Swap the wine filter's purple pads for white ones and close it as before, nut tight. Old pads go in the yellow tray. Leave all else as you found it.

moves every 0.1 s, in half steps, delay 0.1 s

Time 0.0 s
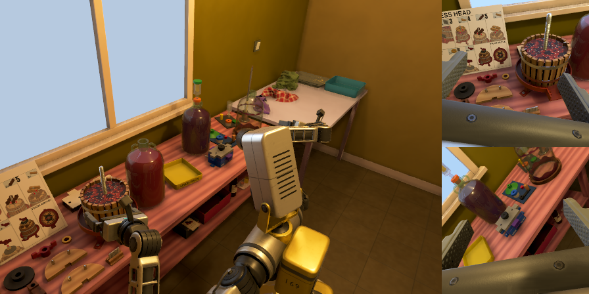C531 R587652562468533589591535520110e534638498 L427659422436525572576527559110e471700336

hold
R500498500 L500498500
R500490500e500490500 L500490500e500490500
R500480500e500480500 L500480500e500480500
R500472500e500470500 L500470500e502470499
R500464500e500462500 L500464500e500462500
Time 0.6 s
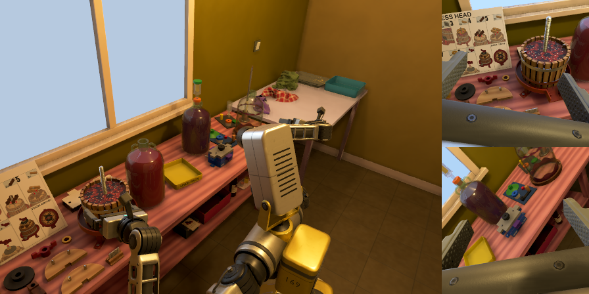C531 R587649562468533589591535520110e534636498 L427656422436525572576527559110e471698336

R500454500e500458500 L500454500e498456501
R500446500e502456499 L500448500e493452505
R500450500e502456499 L500450500e495452503
R500456500e500458500 L500456500e500456500
R500460500e500460500 L500460500e500458500
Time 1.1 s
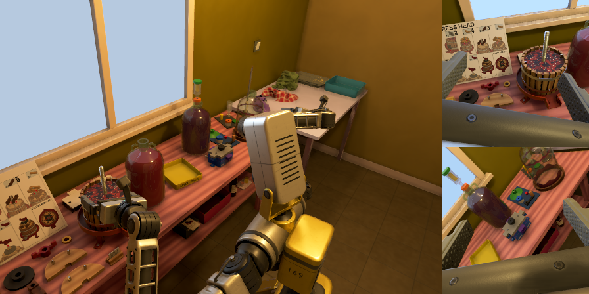C531 R587635562468533589591535520110e534622498 L427642422436525572576527559110e470684336

R500462500e500460500 L500462500e500460500
R500462500e500460500 L500460500e500460500
R500462500e500460500 L500460500e500460500
R500460500e500460500 L500458500e500458500
R500460500e500460500 L498460501e500460500
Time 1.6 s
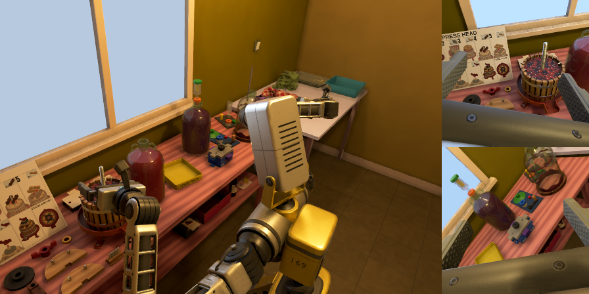C531 R587624562468533589591535520110e534612498 L427631422436525572576527559110e470673336

R500460500e500460500 L500462500e500460500
R500460500e500460500 L500460500e500460500
R500460500e500460500 L500460500e500460500
R500460500e500460500 L500460500e500460500
R500462500e500460500 L501462502e500460500
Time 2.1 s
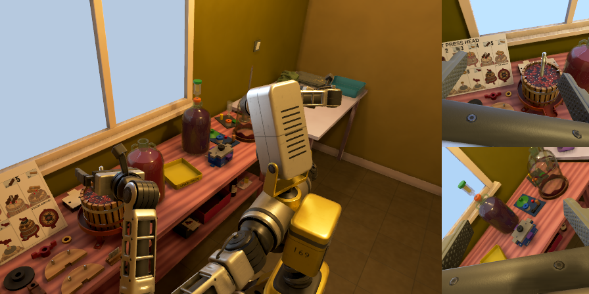C531 R587613562468533589591535520110e534601498 L427621422436525572576527559110e470662336

R500460500e500460500 L501460502e500460500
R500460500e500460500 L500460500e500460500
R500460500e500460500 L499460498e500460500
R500462500e500460500 L500460500e500460500
R500462500e500460500 L500460500e500460500
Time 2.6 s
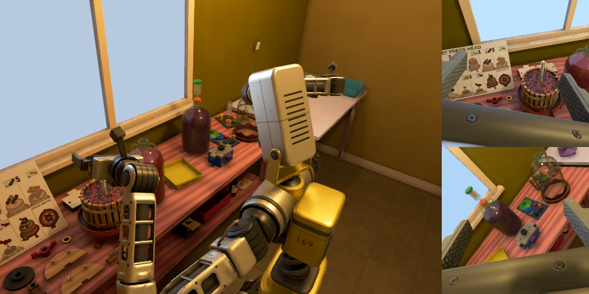C531 R587603562468533589591535520110e534590498 L427610422436525572576527559110e470651336

R500460500e500460500 L500462500e500460500
R500460500e500460500 L500460500e500460500
R500462500e500460500 L500462500e502460499
R500470500e499460503 L500470500e505466497
R500480500e499470503 L500480500e505476497
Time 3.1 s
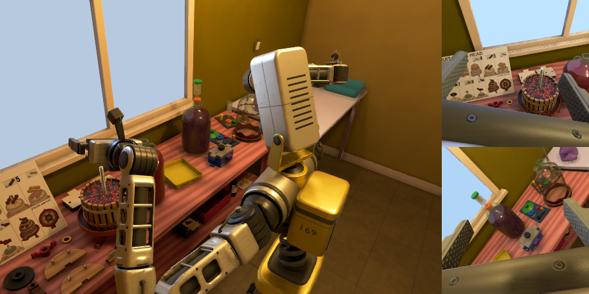C531 R587593562468533589591535520110e534579498 L427600422436525572576527559110e471641336

R500490500e498484501 L500490500e503488498
hold
hold
hold
B500500498
B501500491
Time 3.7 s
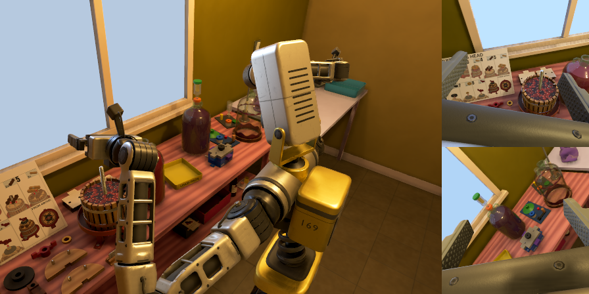C531 R587592562468533589591535520110e534577499 L427599422436525572576527559110e471639336

B502500482
B504500472
R501500502 L499500503 B505500464
B506500456
B507500448
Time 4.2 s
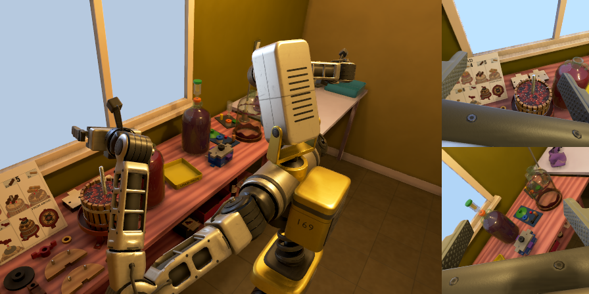C531 R598591560477533591593535511110e540577503 L426599436443525578582527551110e459639348

R502500499 L501498502 B508499441
B508499435
B509499430
R503500501 L501500502 B509500425
B510500422
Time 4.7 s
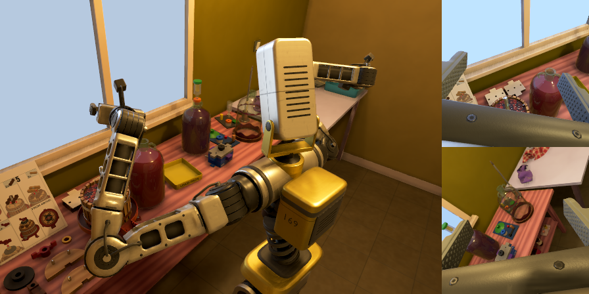C531 R625591550499533594593535489110e556576509 L428598472463525589591527530110e439639380

B510499420
B511499419
B511499418
B510499419
B510499421
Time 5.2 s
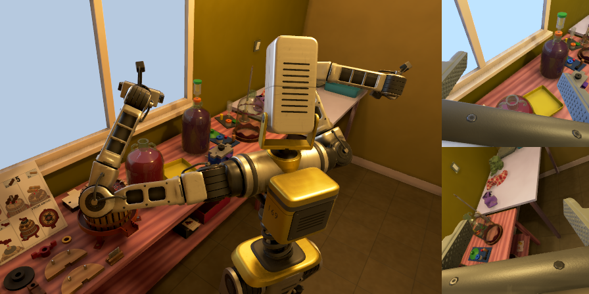C531 R655591529528533590585535461110e577576511 L443599515492525596596527501110e425639424

B510499424
B509499428
B508500432
B508500438
B507500445
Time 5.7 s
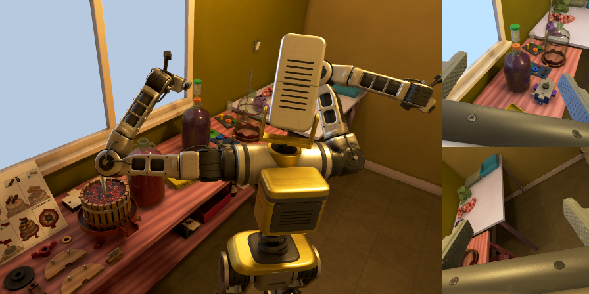C531 R675592504551533579571535439110e594576508 L467598547518525595593527475110e425639463

L497500499 B506500452
R498500501 B505500460
B504500468
B503500477
B502500486
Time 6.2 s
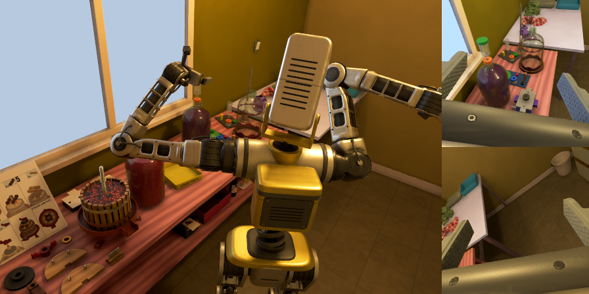C531 R682591488562533571561535430110e601577505 L483598561532525591588527461110e428639482

R499500503 L498500497 B502500495
B509500500
B521500503
R501500504 L500502507 B535500504
B547500505
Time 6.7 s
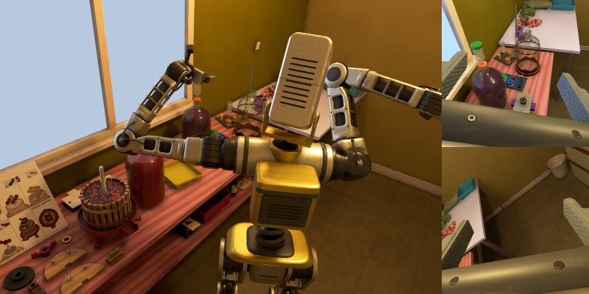C531 R683591492564533570560536428110e603577513 L486598568534525591587527460110e430639492

B555500506
B560500507
B561500507
B559500507
B552501506
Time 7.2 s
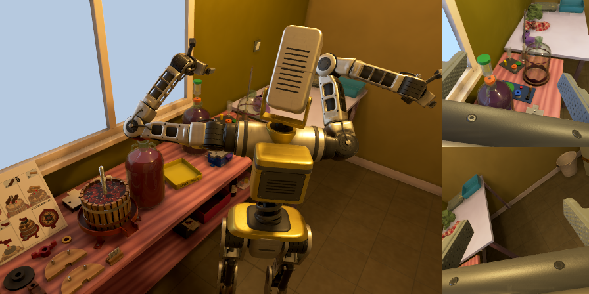C531 R684591526562533571562535430110e604577545 L485599598532525591588527462110e431639521

B543501505
B532500504
B519500502
hold
hold
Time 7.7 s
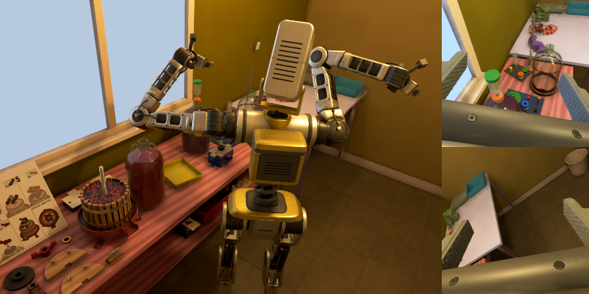C531 R685592547561533572563535430110e603577561 L484599616531525592589527463110e431639534

B500500500
B502500501
B504500501
B505500500
B506500500
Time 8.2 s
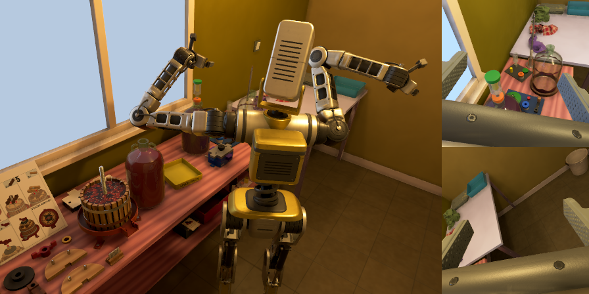C531 R684591547561533572563535431110e603577561 L484599616530525592589527463110e431639534

B507500501
B507500501
B508500501
R500500500 B508500501
B509500501
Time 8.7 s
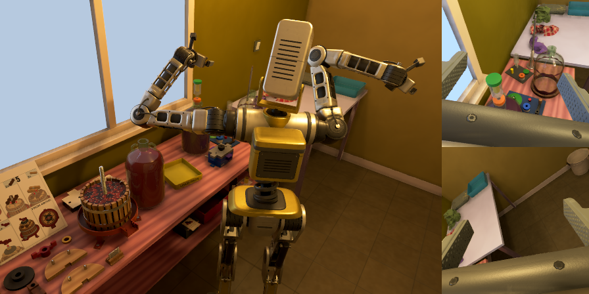C531 R684591551561533572563535431110e603577566 L483598619530525592589527463110e431639539

B509500501
B510500501
B510500501
B510500501
B510500501
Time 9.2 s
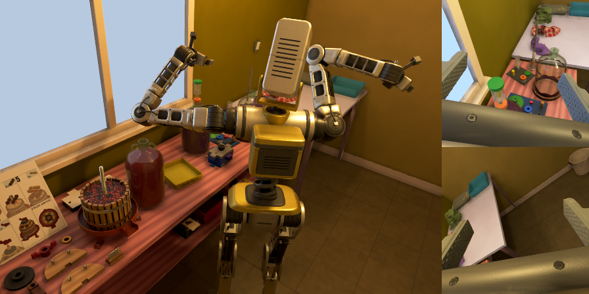C531 R684591557561533572563535431110e603577572 L483598624530525592589527464110e431639543

B511500501
B511500501
B511500502
B511500502
B510500501
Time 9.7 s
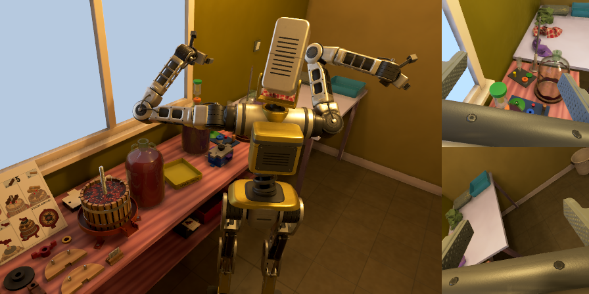C531 R684591564560533573564535431110e603577578 L483598630529525592589527464110e431639549

B510500501
B510500501
B510500501
B509500501
B508500501
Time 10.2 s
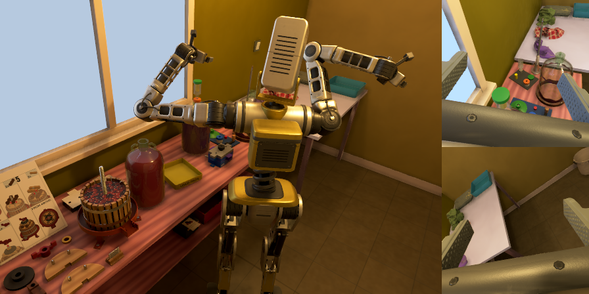C531 R684591570560533573564535432110e603577583 L482598635529525592589527464110e431639553

B507500501
B507500501
B506500501
B505500500
B505500500
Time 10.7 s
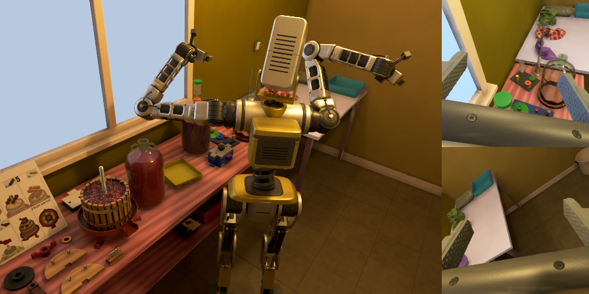C531 R684591574560533573564535432110e603577587 L482598639529525592590527465110e431639557

B504500500
B503500501
hold
hold
hold
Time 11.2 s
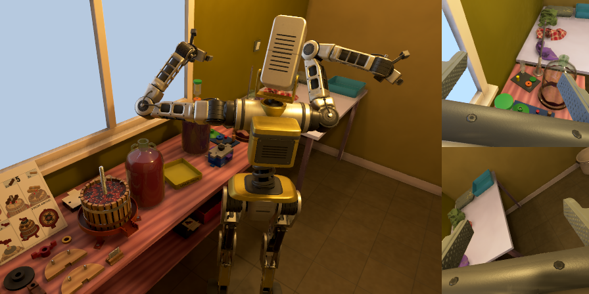C531 R684591575559533573564535432110e603577588 L482598640529525592590527465110e431639558

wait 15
B500500503
B500500514
B500500532
R498500501 L497500499 B500500547
L496500498 B500500551
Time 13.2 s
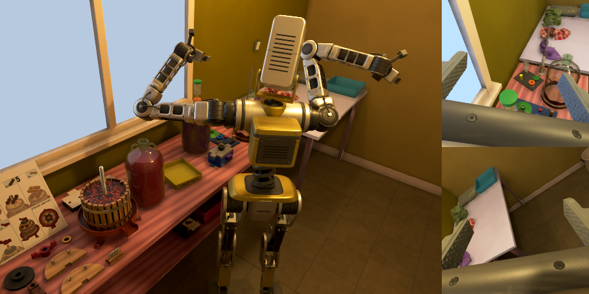C531 R681591583555533577568535436110e597577592 L475598635523525594592527471110e429639547

R498500501 B500500543
B500500527
R502500499
L504500502
R502500499
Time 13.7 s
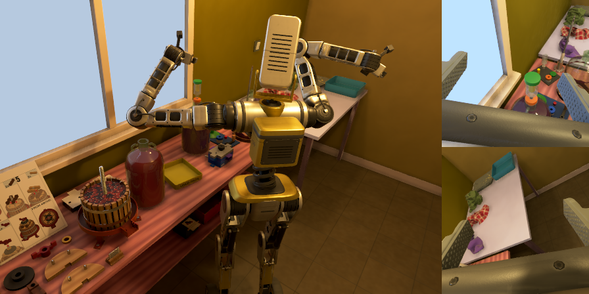C531 R674591596546533582575535444110e591577595 L463598625512525596594527481110e427639535

hold
hold
hold
L503500501500502500500
L511502502502506499500
L523502506501512497500e499502503
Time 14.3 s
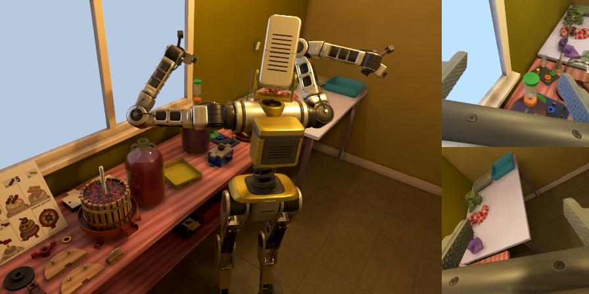C531 R674591596546533582575535444110e591577595 L464598625513525596594527480110e427639536

L537504508501518494500e501504509
L550504509503524493500e502508513
L564504509505530489500e502512513
L573498508507536485500e502510513
L580494503509540482500e505514521
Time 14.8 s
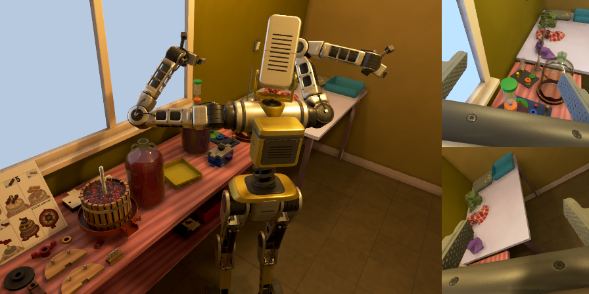C531 R674591596546533582575535444110e591577595 L477599627535521591589522461110e428641539

L585488500511542478500e505516521
L586482494513544474500e507514524
L585472490513544467500e508518529
L577464488513542459500e510518532
L566456491512538453500e510516532
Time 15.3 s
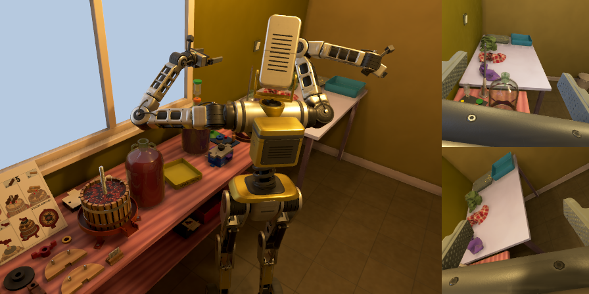C531 R674591596546533582575535444110e591577595 L500594626571497571571507430110e430645546

L551452497510532447500e511518534
L535452505506524442500e515520536
L519458521499518438500e516520537
L506468537490510436500e521518541
L495486559481500438500
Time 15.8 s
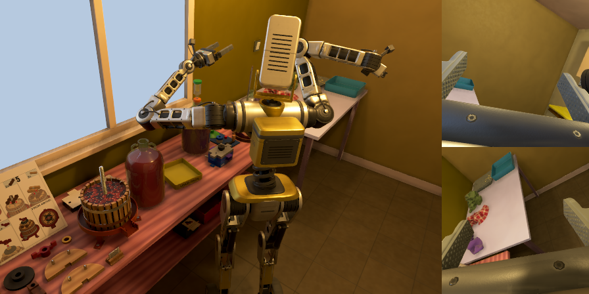C531 R674591596546533582575535444110e591577595 L511582628573455552548479415110e434650556

L490512577470492443500e524520542
L490544592459488448500e523516540
L499582608444482458500e524512542
L513620607435480469500e527510542
L530654596425482483500e528506541
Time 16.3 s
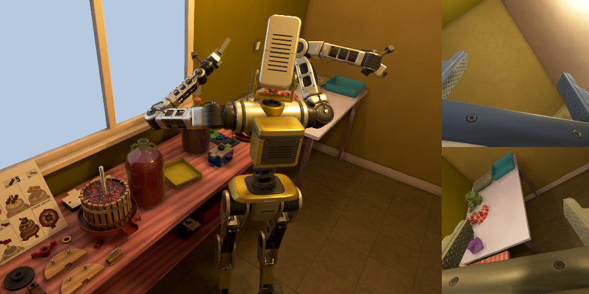C531 R674591596546533582575535444110e591577595 L510594652542452577536431437110e441654568

L545682576420486497500e527502540
L558702550418492508500e528496541
L566708522418498518500
L565704496419504524500
L557696473423508526500e526478538
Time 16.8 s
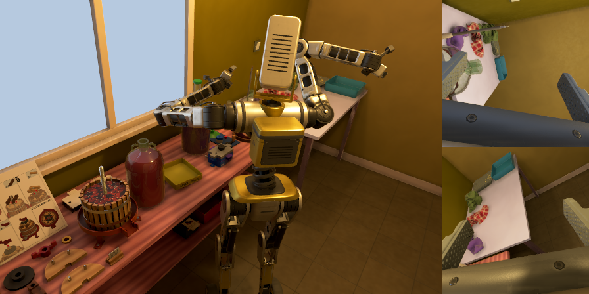C531 R674591596546533582575535444110e591577595 L523640666534512593542409496110e447654577

L542682454428510525500e524472535
L525664444432508525500e522470531
L509644438437506524500e519470528
L493624437444504524500e521468527
L481606438448500523500e519468524
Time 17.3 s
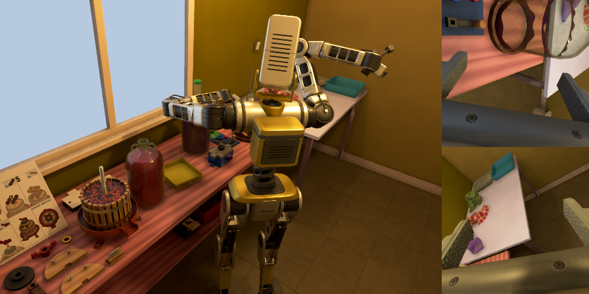C531 R674591596546533582575535444110e591577595 L532690653527577558564441548110e454646587

L473588439453498523500e520470522
L466574443458498524500e518474519
L464560447463498520500e516476516
L463546453466496518500e515474514
L464534459472494516500e512480511
